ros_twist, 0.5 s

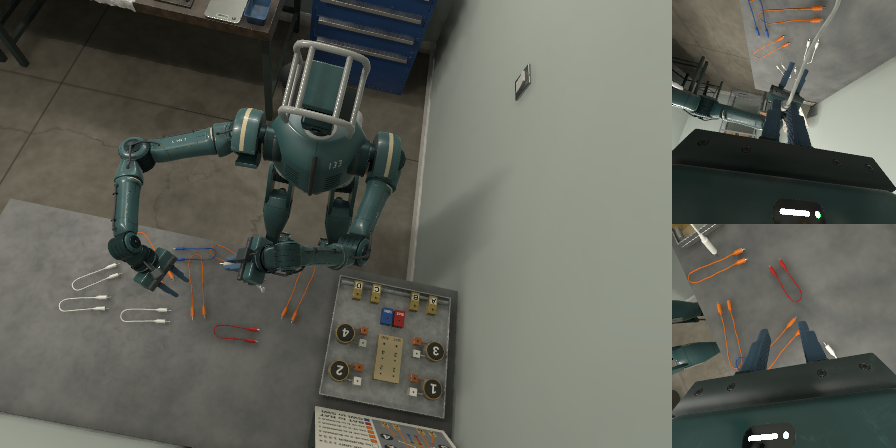R 502 -333 987, 20 54 -82, 94 -35 0, 40. L 467 -169 1168, -3 -71 -70, 100 -4 0, 11. Base. Camera 787 18 2203, -42 6 -91, -12 99 12

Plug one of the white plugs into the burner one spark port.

right_twist: {linear: {x: 0.000, y: 0.000, z: 0.000}, angular: {x: 0.00, y: 0.00, z: 0.00}}
right_gripper: {position: 0.040}
left_twist: {linear: {x: 0.000, y: 0.000, z: 0.000}, angular: {x: 0.00, y: 0.00, z: 0.00}}
left_gripper: {position: 0.000}
cmd_vel: {linear: {x: 0.000, y: 0.000}, angular: {z: 0.000}}
